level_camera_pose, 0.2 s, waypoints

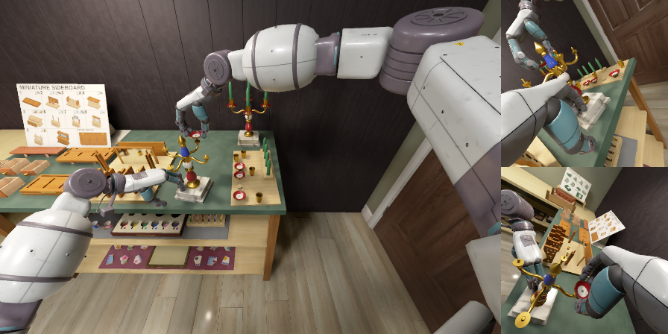R -202 336 610, -3 100 1, -94 -3 33, 42, tips 21 26 153, 34 88 154, 9 89 154. L -295 523 474, 25 93 25, -69 36 -63, 61, tips 22 -17 153, 30 -99 155, 6 -99 154. Base. Head -24 40. Camera 565, 0 63 77, 100 0 0
R450584403497600501406497533042t500500500i500500500m500500500 L426631368525593525431536437061t500500500i500500500m500500500 B500500500 E500500

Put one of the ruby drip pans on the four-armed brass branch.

R449586403497600501406497533028t500509498i499496499m500495498 L426635368524595522431532435046t500501500m501508501
